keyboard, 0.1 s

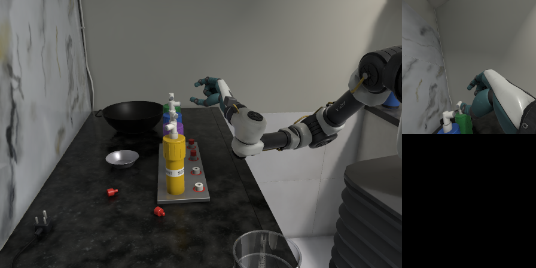R -15 261 994, -87 14 48, 25 -70 67, 22, tips 15 21 124, 15 73 125, 6 44 74, -10 40 66, -21 39 59. Base. Camera 503, 0 37 93, 100 0 0

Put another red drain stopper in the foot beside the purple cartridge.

> a20 r13 s14 i1 q4 l5 x1
